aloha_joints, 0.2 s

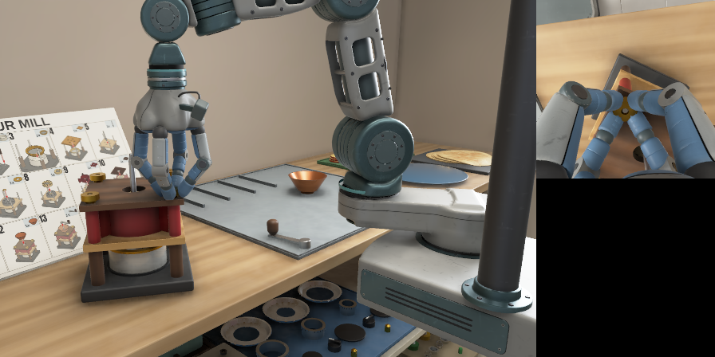R joints -31 -28 6 101 0 73 21, 383 385 181, 0 0 -100, 79 62 0, 14, tips 0 -17 156, 16 0 157, 0 16 156, -17 0 156. Torso joints 582. Base. Camera -265 817 397, 68 -69 -26, -71 -70 0
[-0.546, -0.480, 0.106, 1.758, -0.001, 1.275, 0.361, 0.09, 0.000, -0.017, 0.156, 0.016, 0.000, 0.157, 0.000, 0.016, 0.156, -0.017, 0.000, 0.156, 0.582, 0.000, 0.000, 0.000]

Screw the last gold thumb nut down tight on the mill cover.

[-0.612, -0.388, 0.090, 1.777, 0.005, 1.271, 0.826, 0.00, 0.000, -0.008, 0.152, 0.000, 0.000, 0.148, 0.000, 0.000, 0.147, -0.002, 0.000, 0.148, 0.582, 0.000, 0.000, 0.000]
